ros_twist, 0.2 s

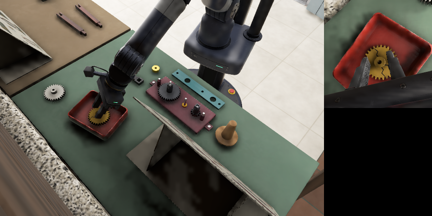R 693 -170 45, 40 -34 -85, -65 -76 0, 34. Base. Camera 1043 220 761, -53 -24 -81, -48 87 6

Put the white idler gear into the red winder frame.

twist: {linear: {x: -0.001, y: -0.089, z: 0.081}, angular: {x: 0.00, y: 0.00, z: -0.13}}
gripper: {position: 0.034}
cmd_vel: {linear: {x: 0.000, y: 0.000}, angular: {z: 0.00}}
